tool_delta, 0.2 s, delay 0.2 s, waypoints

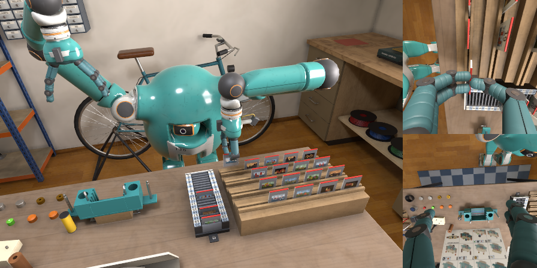R -359 273 648, 0 100 0, 99 0 17, 126, tips 0 -75 146, 12 74 147, -12 74 147. L 61 504 631, -1 100 0, 16 0 -99, 0, tips 0 9 128, 12 -6 130, -12 -6 130. Base. Camera 598, -3 55 83, 100 6 0

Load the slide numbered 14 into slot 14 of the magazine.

R500500500 L452561456500500500500t500490494i500509495m500507495 B500500500
